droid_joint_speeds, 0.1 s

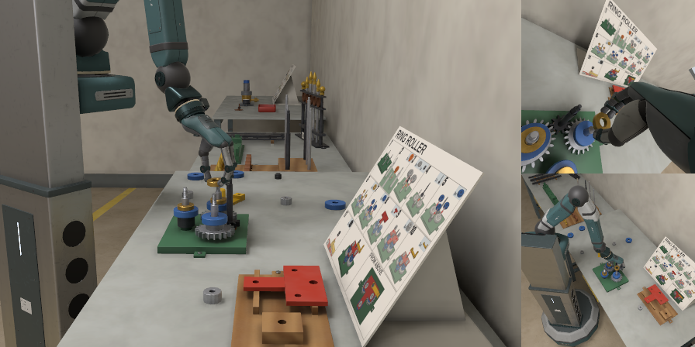R joints 93 37 135 -28 0, 55 -435 148, 0 0 -100, -5 -100 0, 31, tips 15 21 124, 24 67 126, 7 68 126. Torso joints 769. Base. Camera -822 -1212 437, 78 58 -23, 60 -80 1

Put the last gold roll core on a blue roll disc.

[0.00, 0.04, -0.02, 0.00, 0.05, 0.83, 0.000, 0.000, 0.000, 0.000, 0.000, 0.000, 0.000, 0.000, 0.000, 0.000, 0.000, 0.000, 0.00]
